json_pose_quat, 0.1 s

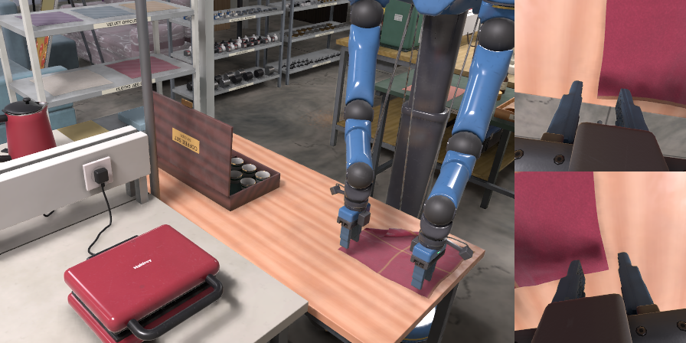R 575 34 53, 0 0 -100, 98 -18 0, 40. L 618 269 54, 0 0 -100, -98 18 0, 40. Base. Camera 1724 462 927, -73 -49 -48, -57 82 3
{"right": {"position": [0.575, 0.034, 0.053], "rotation": [0.000, 0.769, 0.640, -0.002], "gripper": 0.040}, "left": {"position": [0.618, 0.269, 0.054], "rotation": [0.000, -0.639, 0.769, -0.001], "gripper": 0.040}, "base": [0.000, 0.000, 0.000]}

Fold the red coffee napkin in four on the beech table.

{"right": {"position": [0.575, 0.034, 0.029], "rotation": [0.000, 0.763, 0.646, -0.002]}, "left": {"position": [0.613, 0.269, 0.029], "rotation": [0.000, -0.647, 0.762, 0.000]}}
